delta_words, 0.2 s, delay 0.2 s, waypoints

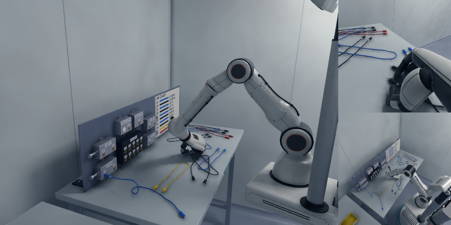R 131 616 1399, -14 87 48, 96 0 28, 12, tips 25 43 154, 25 91 157, 9 62 105, -14 57 94, -30 56 84. Base. Camera 1471, 0 26 97, 100 -1 0

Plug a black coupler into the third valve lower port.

R down 8 near 1 tipaway 0 close 2t500502500i500497499m500500500r500500499l500500500 B500500500
